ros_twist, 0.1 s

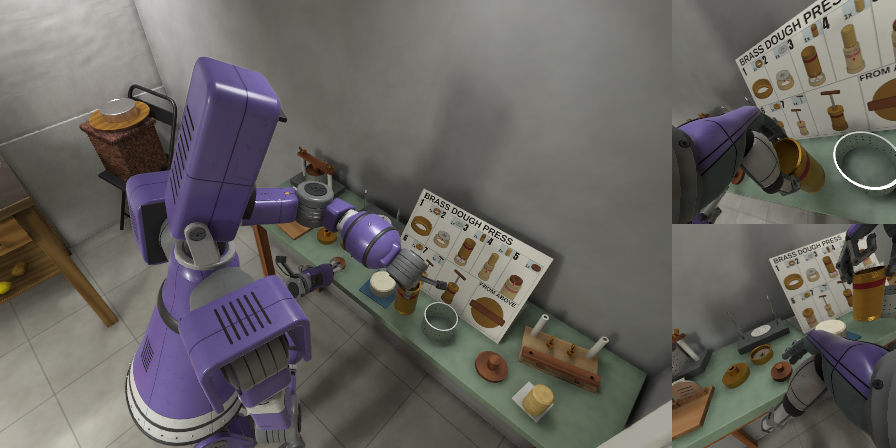R 347 150 917, 32 71 -63, 91 -41 0, 90, tips 15 -6 124, 24 99 125, 6 100 125, -10 40 66. L 492 -94 989, 0 0 -100, -75 -66 0, 54, tips 15 -12 124, 24 -81 125, 6 -81 125, -10 -43 56. Base. Camera -5 -516 1854, 38 60 -71, 84 -54 -1

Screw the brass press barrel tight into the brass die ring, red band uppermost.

right_twist: {linear: {x: 0.000, y: 0.000, z: 0.000}, angular: {x: 0.00, y: 0.00, z: 0.00}}
right_gripper: {position: 0.090}
right_thumb: {thumb_x: 0.000, thumb_y: 0.000, thumb_z: 0.000}
right_index: {index_x: 0.000, index_y: 0.000, index_z: 0.000}
right_middle: {middle_x: 0.000, middle_y: 0.000, middle_z: 0.000}
right_ring: {ring_x: 0.000, ring_y: 0.000, ring_z: 0.000}
left_twist: {linear: {x: -0.022, y: -0.031, z: 0.181}, angular: {x: 0.00, y: 0.00, z: 0.52}}
left_gripper: {position: 0.039}
left_thumb: {thumb_x: 0.000, thumb_y: 0.000, thumb_z: 0.000}
left_index: {index_x: 0.000, index_y: 0.000, index_z: 0.000}
left_middle: {middle_x: 0.000, middle_y: 0.000, middle_z: 0.000}
left_ring: {ring_x: 0.000, ring_y: 0.000, ring_z: 0.000}
cmd_vel: {linear: {x: 0.000, y: 0.000}, angular: {z: 0.00}}
